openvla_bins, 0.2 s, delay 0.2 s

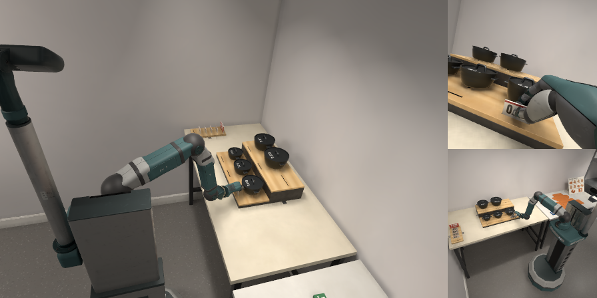R 76 234 1592, 22 32 92, 91 -42 -7, 0, tips 16 40 124, 22 54 126, 5 53 125. Base. Camera 1151, 7 -82 -57

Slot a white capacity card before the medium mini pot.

128 128 128 128 128 128 0 128 128 128 128 128 128 128 128 128 128 128 128
